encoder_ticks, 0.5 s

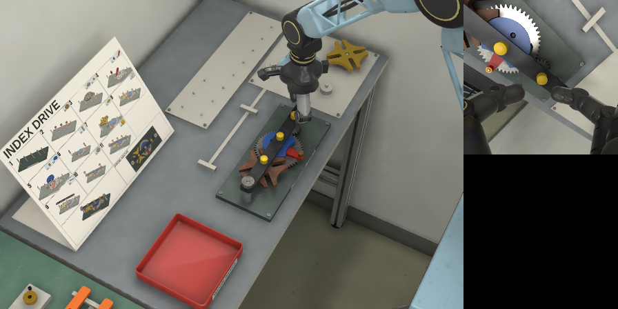R joints 0 24 -18 116 9 38 28, 620 -162 103, 3 -5 -100, 63 -77 6, 34, tips 0 -34 158, 30 123 158, 0 24 160, -30 123 158. Torso joints 496. Base. Camera 154 940 1371, 32 -54 -78, -86 -51 0
2050,2326,1843,3370,2145,2481,2362,34,0,-34,158,30,123,158,0,24,160,-30,123,158,496,0,0,2048

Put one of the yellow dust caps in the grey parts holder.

2054,2337,1846,3374,2149,2463,2356,19,0,-24,156,30,121,159,0,15,157,-30,121,159,496,0,0,2048
